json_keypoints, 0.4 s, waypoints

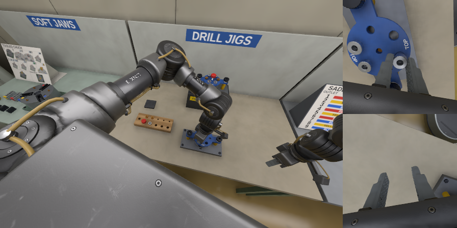R 441 -310 170, 0 0 -100, -73 68 -1, 40. L 420 12 110, 0 -1 -100, -97 24 0, 23. Base. Head 28 54. Camera 115 34 708, 52 28 -81, 47 -88 0
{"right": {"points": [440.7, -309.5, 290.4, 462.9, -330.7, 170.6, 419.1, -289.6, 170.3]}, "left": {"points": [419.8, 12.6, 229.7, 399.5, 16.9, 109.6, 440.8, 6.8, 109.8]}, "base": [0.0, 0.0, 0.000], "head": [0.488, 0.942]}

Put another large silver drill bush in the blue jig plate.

{"right": {"points": [440.3, -308.9, 290.5, 462.5, -330.0, 170.6, 418.7, -288.9, 170.3]}, "left": {"points": [420.5, 11.7, 219.7, 410.3, 14.3, 99.8, 430.1, 9.4, 99.7]}, "head": [0.484, 0.942]}
